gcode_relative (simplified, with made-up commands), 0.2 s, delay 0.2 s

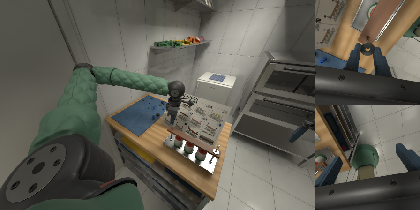R 670 -213 1200, 0 0 -100, 0 -100 0, 110. L 541 309 1100, 0 0 -100, -92 -38 0, 26. Base. Head 42 34. Camera 129 61 1542, 61 55 -57, 67 -74 0

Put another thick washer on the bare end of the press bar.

T1 G91 G1 X-0.4 Y0.0 Z0.2
T2 G91 G1 X0.0 Y-0.3 Z-5.6 A0.0 B0.0 C0.0 S22.4
